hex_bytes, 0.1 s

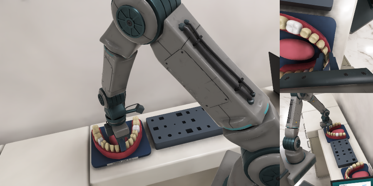R -131 561 558, -1 100 0, 40 0 -92, 15. Base. Camera 627, -6 52 85, 99 11 0

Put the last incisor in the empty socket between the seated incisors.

7FF80780D800800800FFD800800800
